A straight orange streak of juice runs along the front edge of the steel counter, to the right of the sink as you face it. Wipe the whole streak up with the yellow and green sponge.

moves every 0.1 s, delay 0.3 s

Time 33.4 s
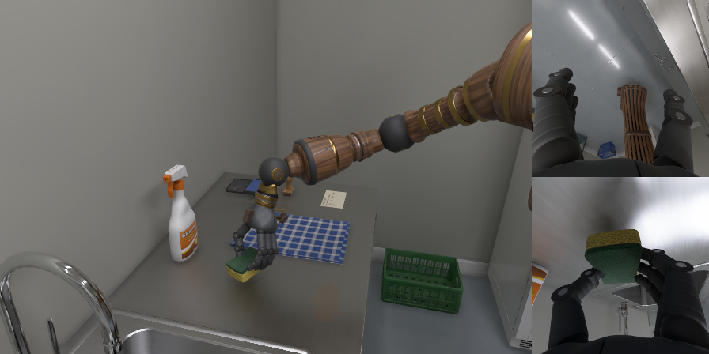C524 R486659476474591467577499437046t500467645i523531647m500530647r477530646e584590509 L547615270500600500452500588126t500576645i523426647m500426647r477426647e618587309

R485512505500490501500
R495513502
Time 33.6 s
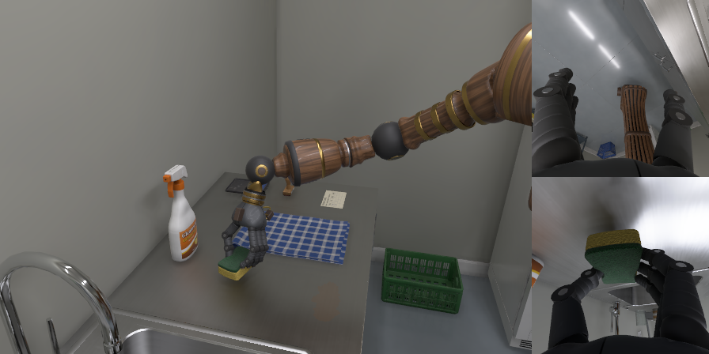C524 R480661478478591464584499446046t500467645i523531647m500530647r477530646e578593501 L547616270500600500452500588126t500576645i523426647m500426647r477426647e618587309

R500509501
hold
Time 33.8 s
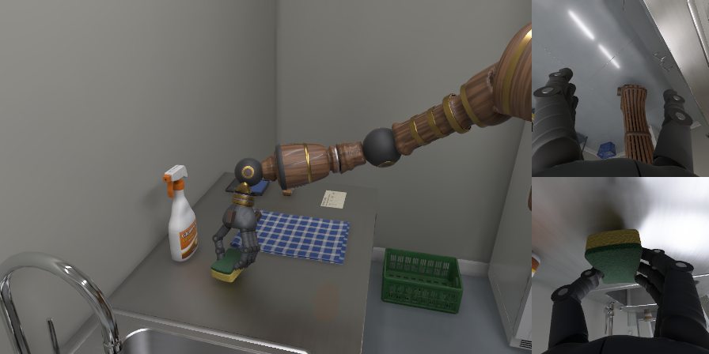C524 R477664479480590461589499454046t500467645i523531647m500530647r477530646e572593494 L547616270500600500452500588126t500576645i523426647m500426647r477426647e618587309

R501500501
hold
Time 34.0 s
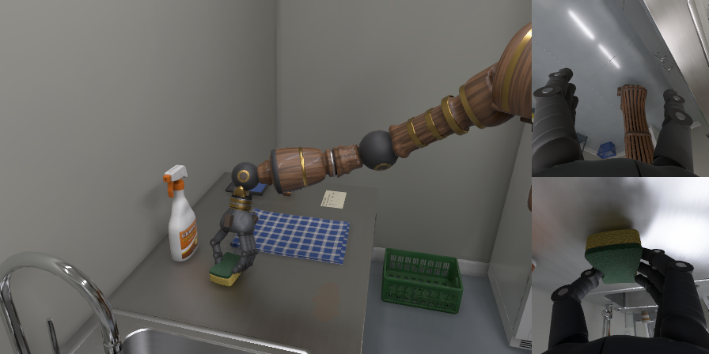C524 R476667479480590462589500454046t500467645i523531647m500530647r477530646e571593493 L547616270500600500452500588126t500576645i523426647m500426647r477426647e618587309

hold
R500501500t500500501i500502500m500502500r500503500
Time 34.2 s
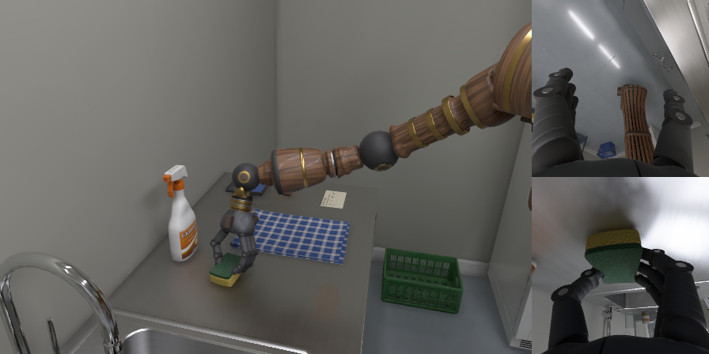C524 R477667479480590462589500454046t500467645i523531647m500530647r477530646e571593493 L547615270500600500452500588126t500576645i523426647m500426647r477426647e618587309

R501502500t500488501i500513501m500514501r500514501
R501501500t500477500i500524500m500524500r500525501
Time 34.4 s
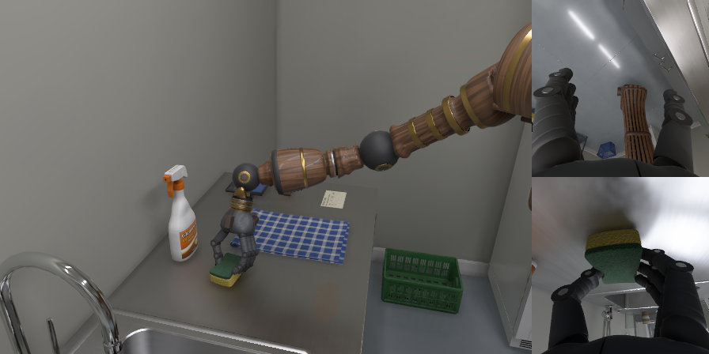C524 R476667479480590462589500454046t500467645i523531647m500530647r477530646e571593493 L547616270500600500452500588126t500576645i523426647m500426647r477426647e618587309

Rt500477499i500524499m500524499r500525500
R500500500t500482499r500517499
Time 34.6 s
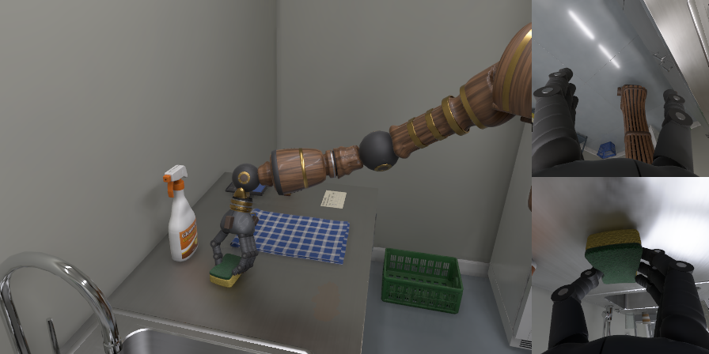C524 R476667479480590462589500454053t500464646i523534647m500534647r477533647e571594492 L547616270500600500452500588126t500576645i523426647m500426647r477426647e618587309

Rt500490499i500508499m500508499
R501492502t500496499
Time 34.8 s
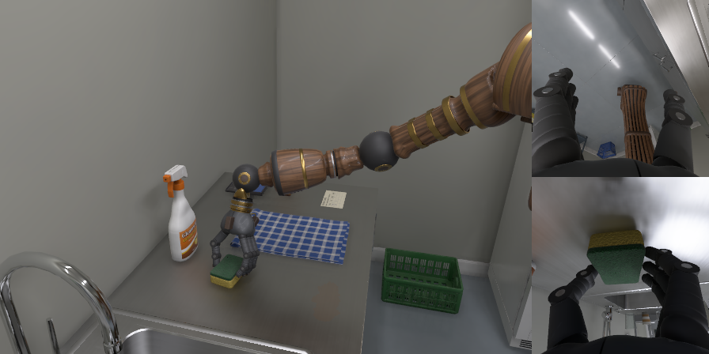C524 R477667479480590462589500454082t500450646i523550648m500550648r477550648e571594492 L547616270500600500452500588126t500576645i523426647m500426647r477426647e618587309

R502481504
R503468507
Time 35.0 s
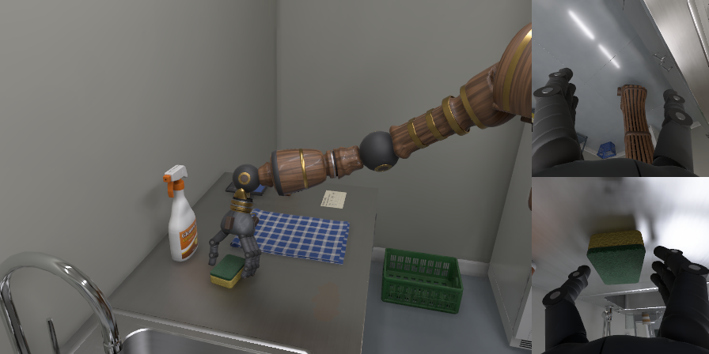C524 R476667479480590462589500454097t500442645i523557647m500557647r477557647e571594492 L547616270500600500452500588126t500576645i523426647m500426647r477426647e618587309

R505456510
R506449511
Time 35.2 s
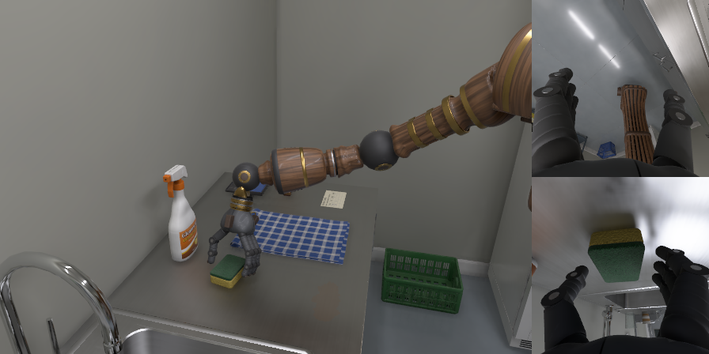C524 R477664480480590462589500454098t500442645i523558647m500557647r477558647e572593495 L547616270500600500452500588126t500576645i523426647m500426647r477426647e618587309

R506448510
R505464507
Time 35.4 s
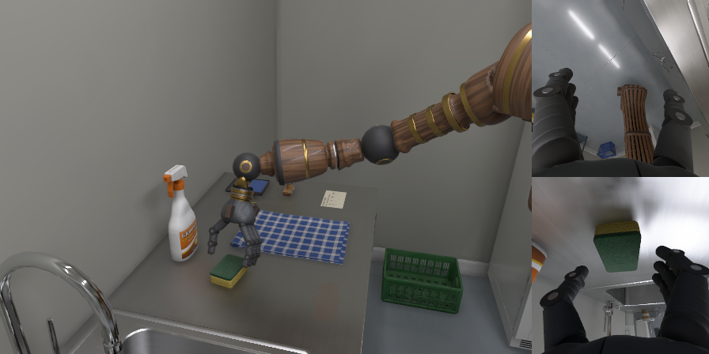C524 R478654482480590462589500454098t500442645i523558647m500557647r477558647e574589501 L547616270500600500452500588126t500576645i523426647m500426647r477426647e618587309

R502485503
R500498500
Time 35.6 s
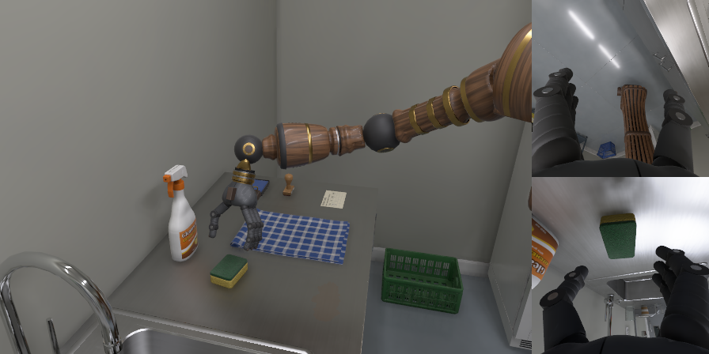C524 R479643484480590462589501454098t500441645i523558647m500557647r477558647e576583508 L547616270500600500452500588126t500576645i523426647m500426647r477426647e618586309

hold
hold
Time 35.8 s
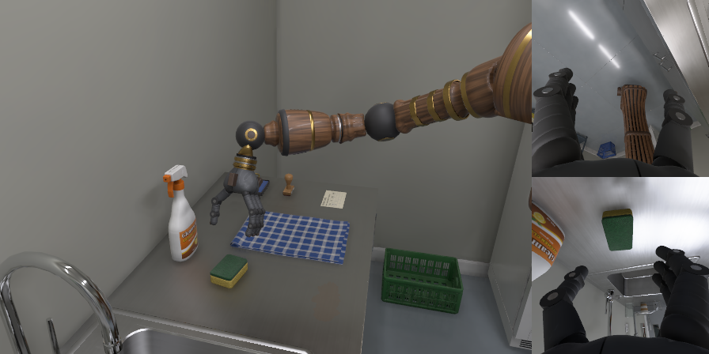C524 R480639485480591462589500454098t500441645i523558647m500557647r477558647e577580511 L547615270500600500452500588126t500576645i523426647m500426647r477426647e618587309

hold
hold
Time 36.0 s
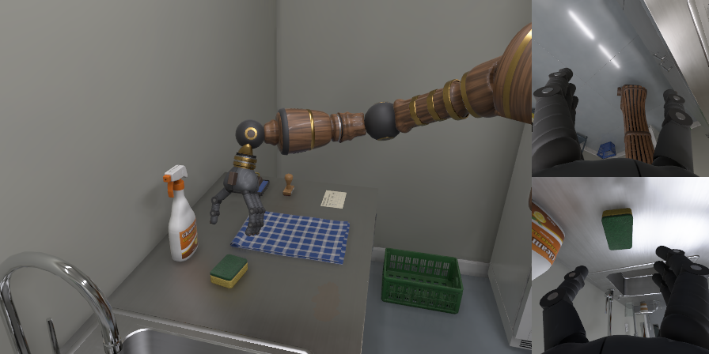C524 R479639485480590462589500454098t500441645i523558647m500557647r477558647e577580510 L547616270500600500452500588126t500576645i523426647m500426647r477426647e618587309

hold
hold
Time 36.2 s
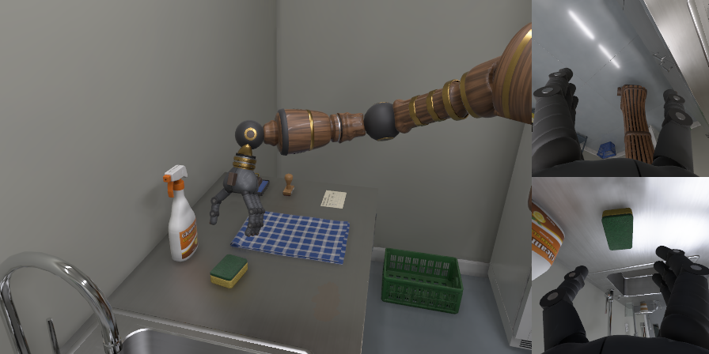C524 R479639485480590462589500454098t500441645i523558647m500557647r477558647e576580510 L547616270500600500452500588126t500576645i523426647m500426647r477426647e618587309

hold
hold
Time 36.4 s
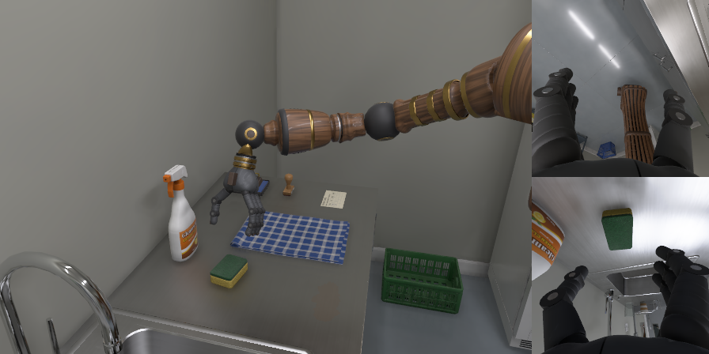C524 R480639485480590462589500454098t500441645i523558647m500557647r477558647e576580510 L547616270500600500452500588126t500576645i523426647m500426647r477426647e618587309

hold
hold
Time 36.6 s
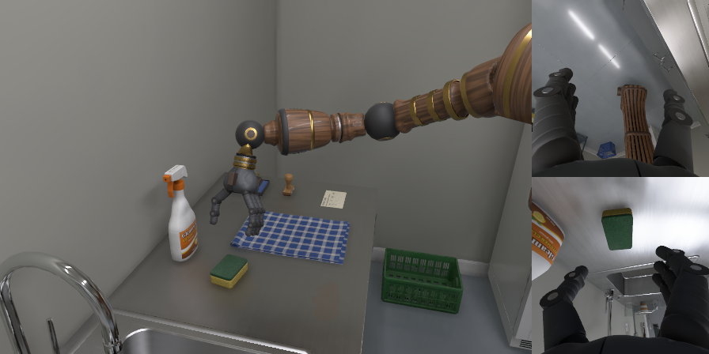C524 R479639485480590462589500454098t500441645i523558647m500557647r477558647e576580510 L547616270500600500452500588126t500576645i523426647m500426647r477426647e618587309

hold
hold
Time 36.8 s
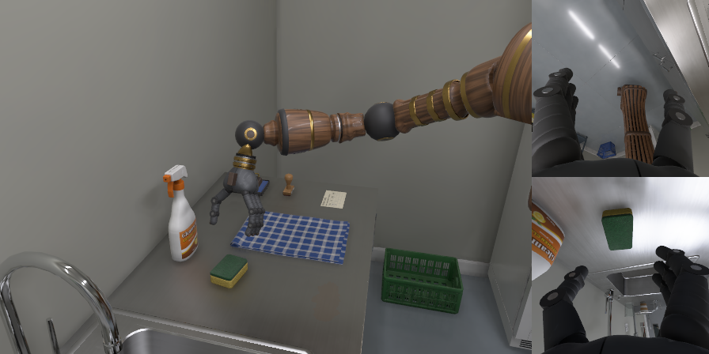C524 R479639485480590462589500454098t500441645i523558647m500557647r477558647e576580510 L547616270500600500452500588126t500576645i523426647m500426647r477426647e618587309

hold
hold
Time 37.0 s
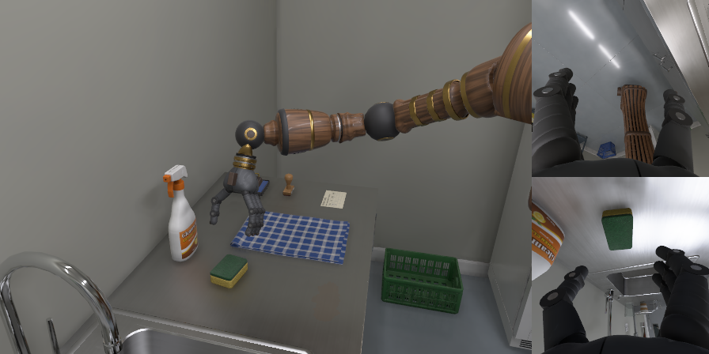C524 R479639485480590462589500454098t500441645i523558647m500557647r477558647e576580510 L547616270500600500452500588126t500576645i523426647m500426647r477426647e618587309

hold
hold
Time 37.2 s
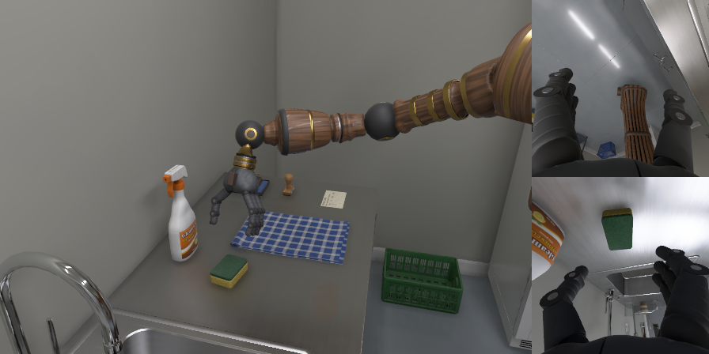C524 R479639485480590462589500454098t500441645i523558647m500557647r477558647e576580510 L547616270500600500452500588126t500576645i523426647m500426647r477426647e618587309

done
